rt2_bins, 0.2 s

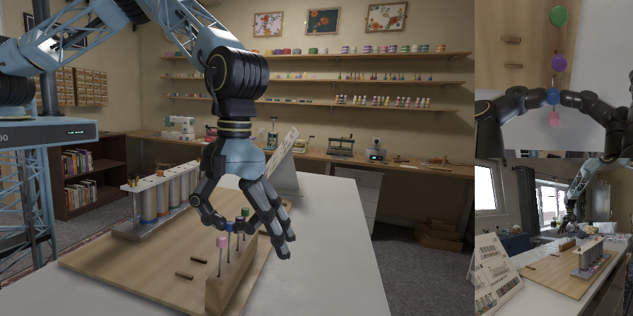R 849 3 139, 1 0 -100, 100 9 1, 12, tips 0 -20 157, 30 106 171, 0 16 159, -30 106 170. Base. Camera 1042 -391 369, -42 88 -21, 90 44 5

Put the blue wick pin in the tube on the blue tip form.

0 128 128 152 128 128 128 255 128 129 127 128 123 131 128 128 128 128 124 130 128 128 128
